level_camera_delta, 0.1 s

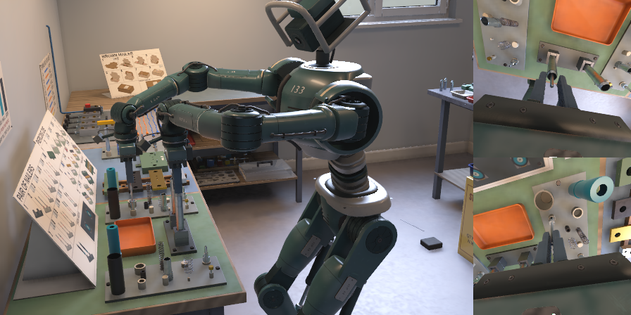R -348 584 1527, -1 100 1, -22 -1 97, 5. L -175 536 1327, 0 100 0, -23 0 97, 22. Base. Camera 1498, -1 33 95, 100 3 0

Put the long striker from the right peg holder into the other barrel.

R500497500500500500495 L500495500
